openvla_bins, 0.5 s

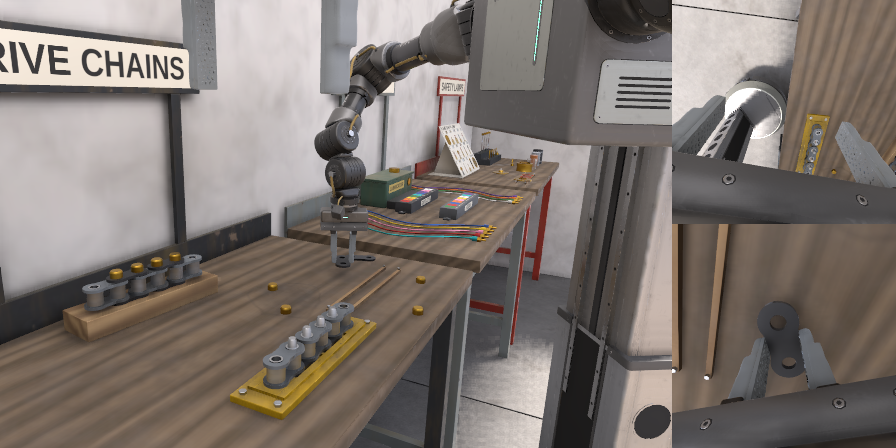R 16 81 1266, -3 97 25, -100 -2 -5, 30. L -51 -105 363, -3 97 25, -83 -16 53, 110. Base. Camera 440, 3 -97 -25

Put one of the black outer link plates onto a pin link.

103 137 42 127 152 135 1 128 128 128 128 128 128 255 128 128 128
